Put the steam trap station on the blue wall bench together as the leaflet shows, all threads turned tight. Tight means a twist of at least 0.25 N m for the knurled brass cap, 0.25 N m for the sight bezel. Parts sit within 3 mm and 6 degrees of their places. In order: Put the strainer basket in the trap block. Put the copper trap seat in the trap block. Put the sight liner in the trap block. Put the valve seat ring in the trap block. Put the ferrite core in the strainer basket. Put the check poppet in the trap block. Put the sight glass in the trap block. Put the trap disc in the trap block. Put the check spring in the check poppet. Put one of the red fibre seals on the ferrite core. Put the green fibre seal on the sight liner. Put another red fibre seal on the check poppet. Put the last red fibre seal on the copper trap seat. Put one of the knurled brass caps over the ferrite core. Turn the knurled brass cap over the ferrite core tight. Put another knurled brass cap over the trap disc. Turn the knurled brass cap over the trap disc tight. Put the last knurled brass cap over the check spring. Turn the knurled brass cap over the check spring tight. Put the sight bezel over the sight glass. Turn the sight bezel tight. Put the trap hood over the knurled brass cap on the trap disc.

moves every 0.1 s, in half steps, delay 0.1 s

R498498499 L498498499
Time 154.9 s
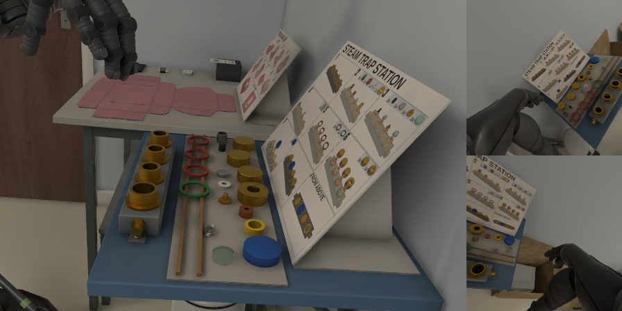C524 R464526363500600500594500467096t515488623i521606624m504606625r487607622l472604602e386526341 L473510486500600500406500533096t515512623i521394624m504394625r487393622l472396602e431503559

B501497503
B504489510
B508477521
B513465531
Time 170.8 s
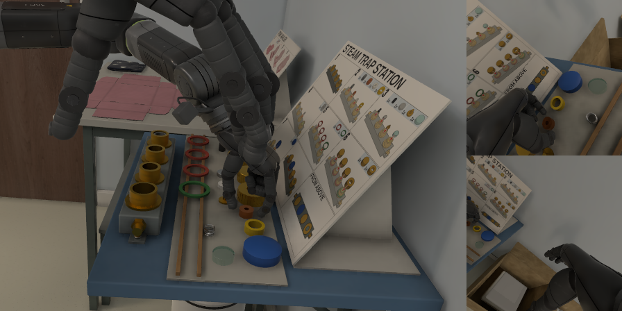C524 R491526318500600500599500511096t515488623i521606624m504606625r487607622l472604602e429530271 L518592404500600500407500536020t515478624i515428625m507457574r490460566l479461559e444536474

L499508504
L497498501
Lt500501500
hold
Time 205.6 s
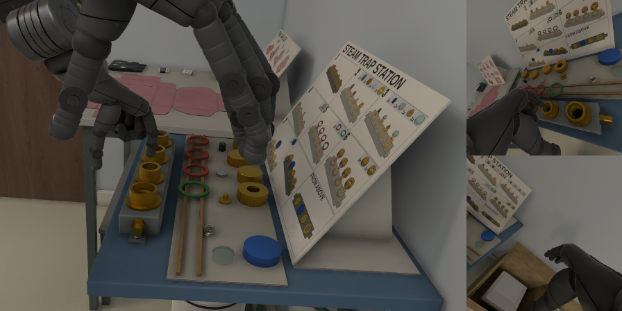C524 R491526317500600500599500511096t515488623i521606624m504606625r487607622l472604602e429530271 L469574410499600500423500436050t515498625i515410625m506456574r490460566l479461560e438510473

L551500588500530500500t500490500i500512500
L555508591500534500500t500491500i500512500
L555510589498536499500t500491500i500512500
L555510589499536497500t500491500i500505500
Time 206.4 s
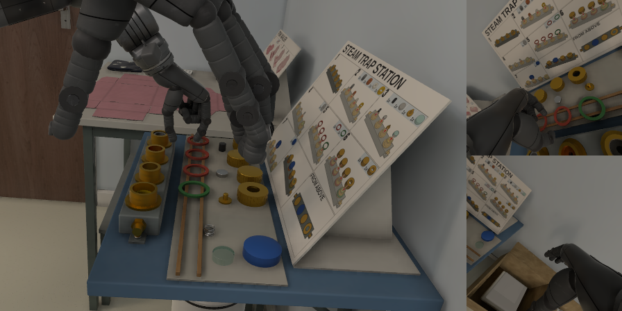C524 R491526318500600500599500511096t515488623i521606624m504606625r487607622l472604602e429530271 L491578445499600500403499475017t515477624i515433625m506456574r490460566l479461559e421521505

L553518589500534500500t500495499i500502499m500500498r500500499l500500499
L551518584501532498500t500498500i500501500m500500499r500500499l500501500
L548520579501528498500t500499500i500499500e484522518
L535518560m500500501r500500501l500500501e493514508
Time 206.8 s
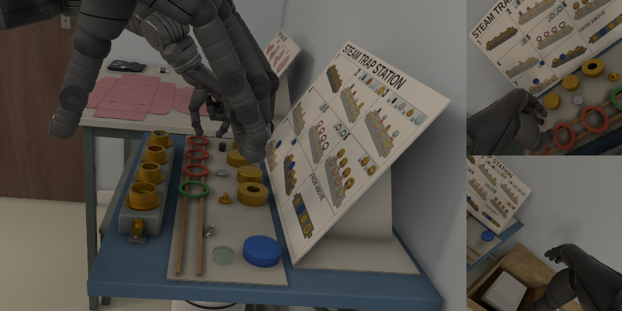C524 R491526318500600500599500511096t515488623i521606624m504606625r487607622l472604602e429530271 L502582462499600500400499498014t515474624i515434625m506457573r490460565l479461559e415527511

L523514539501508498500
L509510518
L502502507
hold
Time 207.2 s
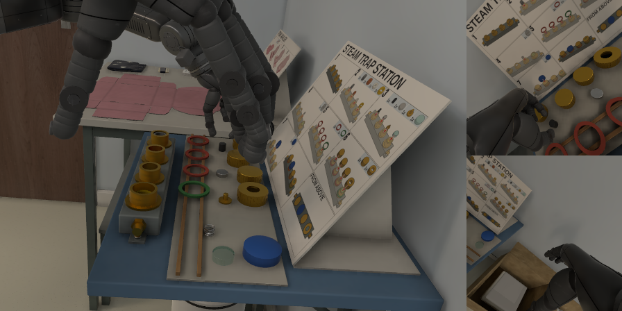C524 R491526318500600500599500511096t515488623i521606624m504606625r487607622l472604602e429530271 L507585469499600500400499504015t515474624i515433625m506456574r490460566l478461560e415528511

hold
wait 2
L499498497
hold
hold
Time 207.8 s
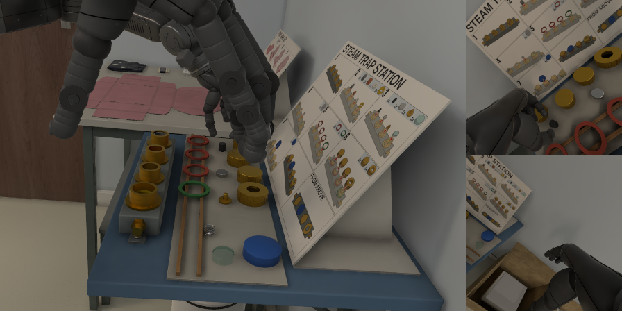C524 R491526318500600500599500511096t515488623i521606624m504606625r487607622l472604602e429530271 L507585469500600501400500503015t515474624i515433625m506456574r490460566l478461560e415528511

hold
L497514501
L498528499
L498532499
L500522500
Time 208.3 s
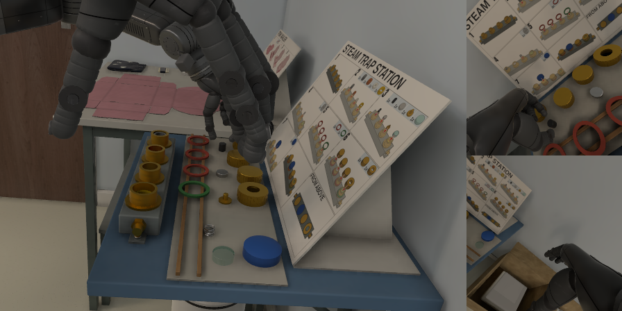C524 R491526318500600500599500511096t515488623i521606624m504606625r487607622l472604602e429530271 L507589469499600501400499503015t515474624i515433625m506456574r490460566l478461560e416530511

L497512501
L497502501
hold
hold
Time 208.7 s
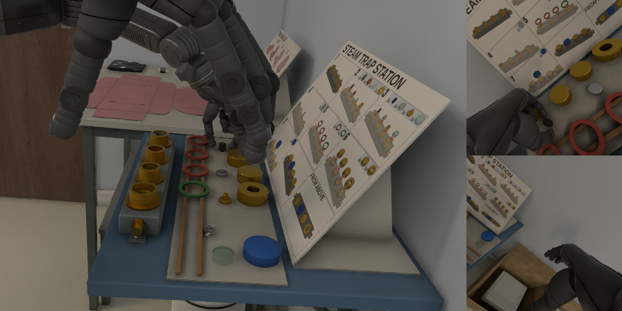C524 R491526318500600500599500511096t515488623i521606624m504606625r487607622l472604602e429530271 L507591469499600501400499503015t515474624i515433625m506456574r490460566l478461560e416531511

L498498499498504499500t500495500i500504500
L498498499498506499500
L497498501500506500500t500495500i500504500
Lt500496500i500504500
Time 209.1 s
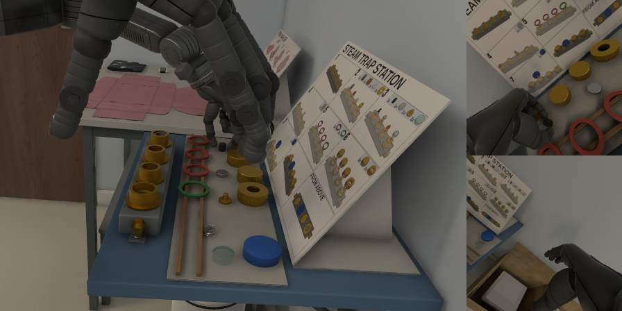C524 R491526318500600500599500511096t515488623i521606624m504606625r487607622l472604602e429530271 L507591469500600500400500506008t515470624i516436625m506456574r490460566l478461560e416531511

Lt500496500i500504500
Lt500496500i500504500
Lt500499500i500501500
Lt500496499i500504499r500500499l501500499
Lt501491497i501509497m500500497r500500497l501500497
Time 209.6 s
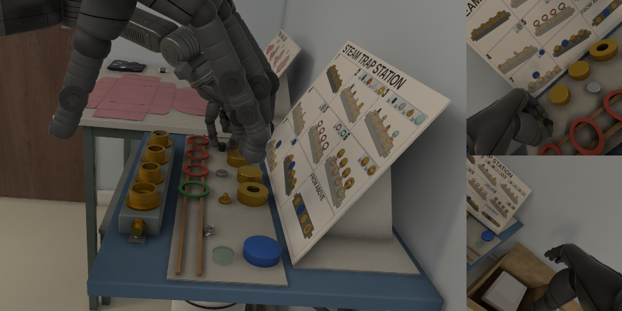C524 R491526318500600500599500511096t515488623i521606624m504606625r487607622l472604602e429530271 L507591469500600500400500507005t515467625i515439626m506456574r490460566l478461560e416531511

L498496499t501492497
L492480498500496500500t501491497i502509497m500500497r500500497l501500497
L483462493500492500500m500500497r500500497l501500497
L462452481m500500497r500500497e480476510
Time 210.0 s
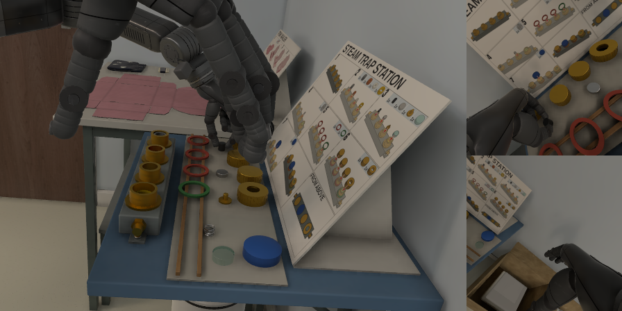C524 R491526318500600500599500511096t515488623i521606624m504606625r487607622l472604602e429530271 L506589468499600500400499505003t515466624i516440625m506456571r490460563l479461556e415530512

L440454470m500500497r500500497l500500498e474474517
L426460463m500500497r500500497l500500498e467480517
L422464462e467484517
L420468462m500500497r500499498l500499498e467486517
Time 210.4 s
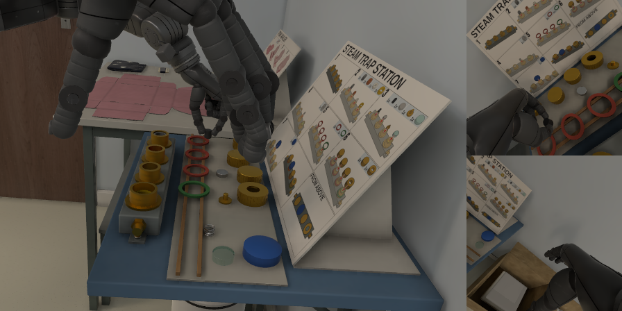C524 R491526318500600500599500511096t515488623i521606624m504606625r487607622l472604602e429530271 L495581462500600500400500503003t515466624i516440625m507456567r491460559l479461553e409526515

L422472462e474484510
L422478462
L428486464m500499498r499499499l500499499
L447496475
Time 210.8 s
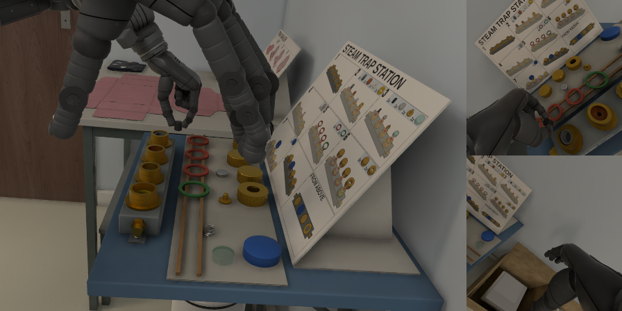C524 R491526318500600500599500511096t515488623i521606624m504606625r487607622l472604602e429530271 L479576455500600501400500503003t515466624i516440625m507456564r491460557l479460552e403524517

L471504486
L489506496r500498499l500499499
L496502499
hold
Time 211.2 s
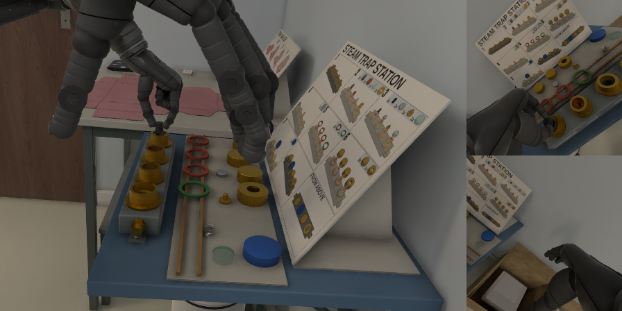C524 R491526318500600500599500511096t515488623i521606624m504606625r487607622l472604602e429530271 L474576452500600500400500503003t515466624i516440625m507455563r490458556l478459551e403524518

hold
hold
L499500502t501493498i500507498l500500501
L501502503t501494499i500505499m500500501r500500501
L501504503t501495499i500504499m500501503r500501502l501501502
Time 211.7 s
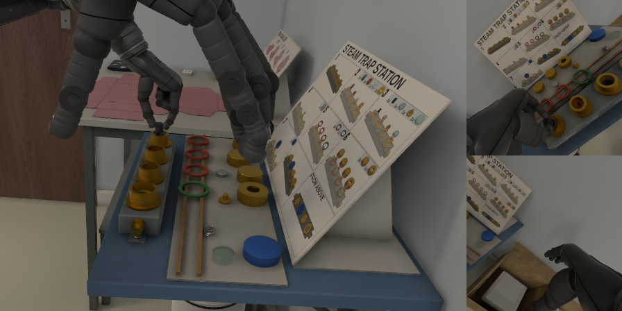C524 R491526318500600500599500511096t515488623i521606624m504606625r487607622l472604602e429530271 L474577452499600500400499503004t515466624i516439625m507455563r490457556l478458551e403524518

L500504500t501496499m500501504r500501503l501501503
L500506500t500497499r500501503
L498508499i500504499m500500503l500501502
L497506501r500501502l500501502
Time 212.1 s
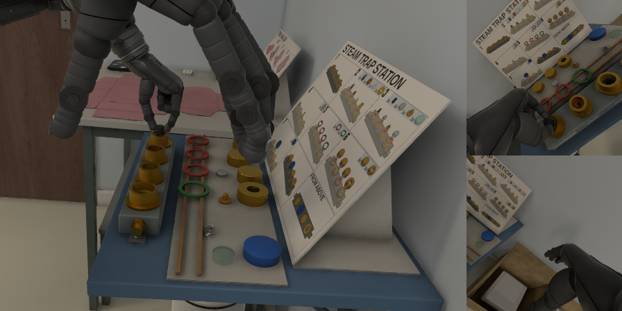C524 R491526318500600500599500511096t515488623i521606624m504606625r487607622l472604602e429530271 L475578452499600500400499503004t515467624i515439625m507456567r490458560l478460554e403525518

Lm500500502
Lt500497499i500503499m500500502r500500502
Ll501500501
hold
L498498499
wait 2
L497498501500504500500t500498500
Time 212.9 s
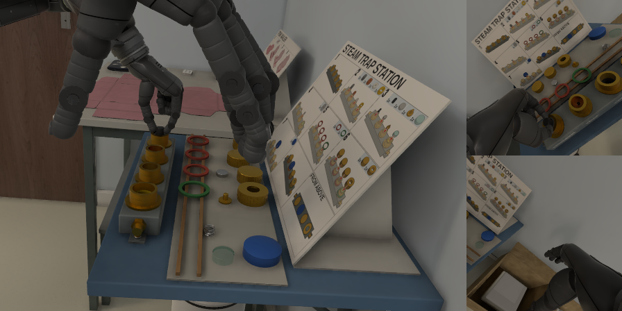C524 R491526318500600500599500511096t515488623i521606624m504606625r487607622l472604602e429530271 L475579452499600500400499503004t515467624i515439625m507456570r490459562l479460556e403525518

L497498501500506500500t500499500i500501500
L497498501500506500500t500500499i500499500
L501496498t500501500
L507488490t500502500i500498500
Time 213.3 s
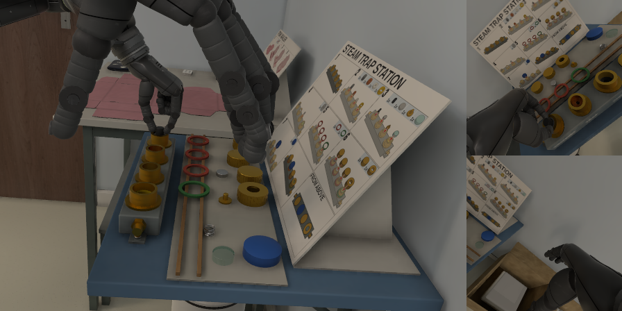C524 R491526318500600500599500511096t515488623i521606624m504606625r487607622l472604602e429530271 L474579452499600501400499507005t515467624i515438625m507456570r490459562l479460556e403525518

L521480475t500503500i500497500
L543484451500508500500t500503500m500500501
L564496426500518500500m500500502r500500502l500500502
L576506413498526499500t500502500i499499500e583490439
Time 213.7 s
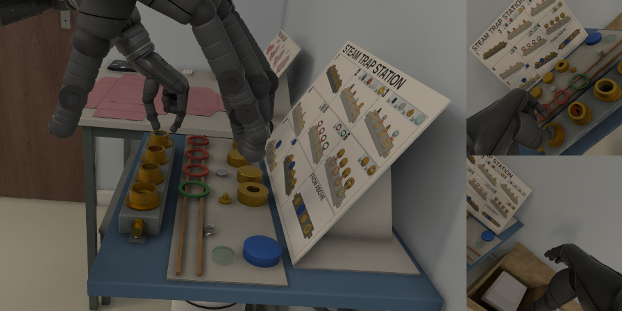C524 R491526318500600500599500511096t515488623i521606624m504606625r487607622l472604602e429530271 L480576446499600500401499510010t515471624i516435625m507456571r490459562l479460556e413523511

L579512412498526499500m499500502r500500502
L577516411499526497500i500499500m499500502l500500501
L574520415501526498500r500501501l500500501
L569520422501524498500m500500501r500501501
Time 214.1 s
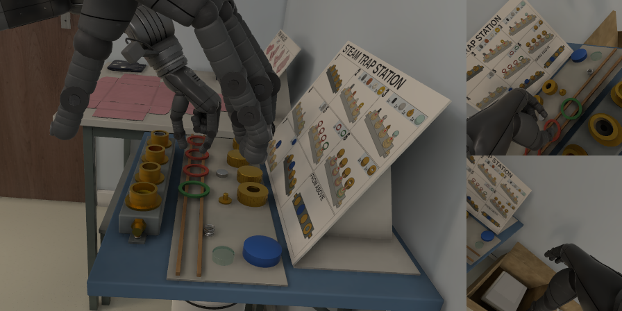C524 R491526318500600500599500511096t515488623i521606624m504606625r487607622l472604602e429530271 L496579428499600500404499528012t515472624i515434626m506456573r490459565l479461558e429523497

L562520432499522497500m500500501e553518435
L544520449499514497500r500500501e537516449
L527520469499508497500e523514468
L513510487
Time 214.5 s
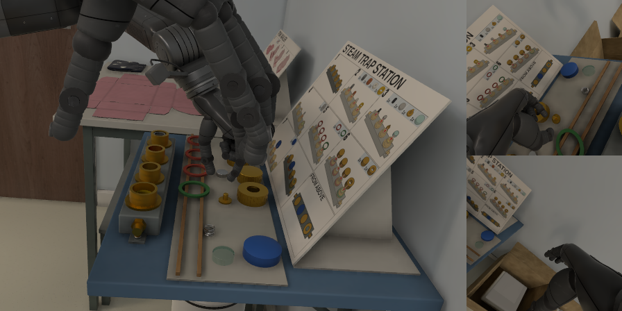C524 R491526317500600500599500511096t515488623i521606624m504606625r487607622l472604602e429530271 L508584415499600501408499540012t515472624i515434626m506456574r490460566l478460559e437527486

hold
hold
L497498501500500500500
L497498501
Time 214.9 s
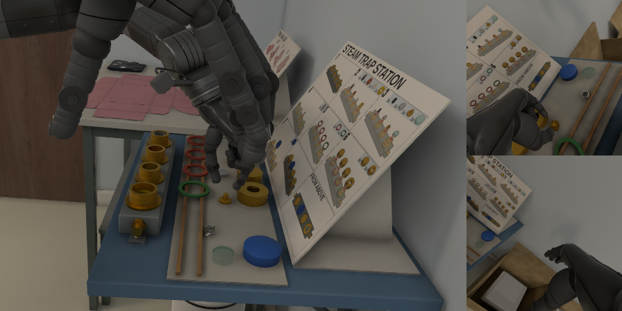C524 R491526318500600500599500511096t515488623i521606624m504606625r487607622l472604602e429530271 L509585414500600500409500541012t515472624i515434626m506456574r490460566l479460559e438527486

hold
L499506502t500498500i500503500r500500499
L499522502m500500499r500500498l500500499
L499532502i500502499m501500500r499500500l500501500
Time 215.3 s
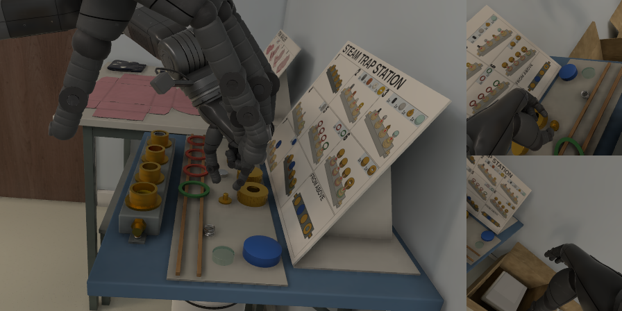C524 R491526318500600500599500511096t515488623i521606624m504606625r487607622l472604602e429530271 L509586413499600500409499541010t515471624i516435626m506456574r490460566l478460559e438528485

L499528502t500501500i499499500m500500501r500500501
L499516502t500501500m500500501r500500501l501500501
L497506501
hold
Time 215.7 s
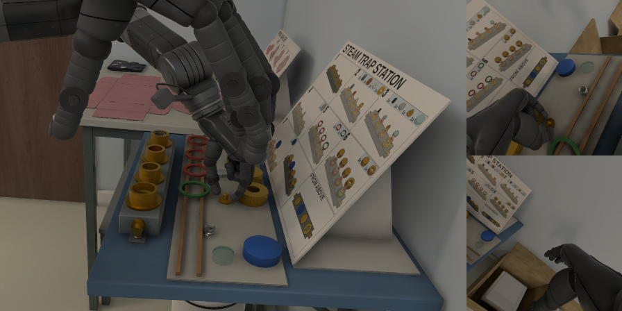C524 R491526318500600500599500511096t515488623i521606624m504606625r487607622l472604602e429530271 L509591414499600500409499541010t515471624i515435626m506456574r490460566l479461559e438531485

hold
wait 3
L499498504
L498498506
hold
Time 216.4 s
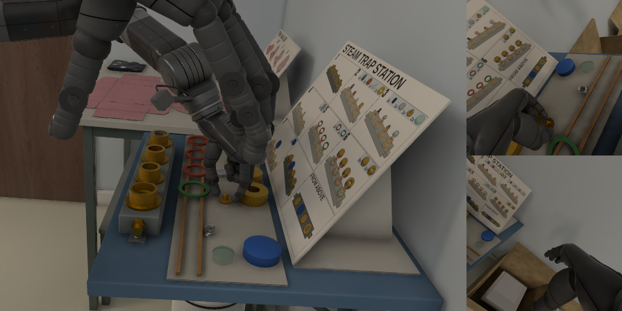C524 R491526318500600500599500511096t515488623i521606624m504606625r487607622l472604602e429530271 L509591414499600500409499541011t515471624i515435626m506456574r490460566l479461559e438531485

hold
hold
L497498501500496500500t500496500i501506500
L497498501500492500500
